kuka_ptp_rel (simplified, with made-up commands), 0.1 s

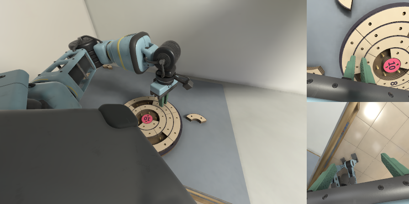R joints 152 74 -90 129 -68 105 -112, 376 -328 181, 0 0 -100, -17 -99 0, 110. L joints 125 64 -83 126 -86 95 -20, 430 282 72, 1 -1 -100, -99 -15 -1, 14. Torso joints 270. Base. Head 52 47. Camera 203 63 410, 42 54 -73, 79 -62 0

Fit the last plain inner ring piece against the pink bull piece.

R: PTP_REL {A1 0.06, A2 0.06, A3 0.04, A4 0.11, A5 0.06, A6 0.03, A7 0.06}
L: PTP_REL {A1 -0.11, A2 -2.35, A3 0.09, A4 -1.29, A5 -0.44, A6 -0.16, A7 3.66}
L: GRIP(40.7)
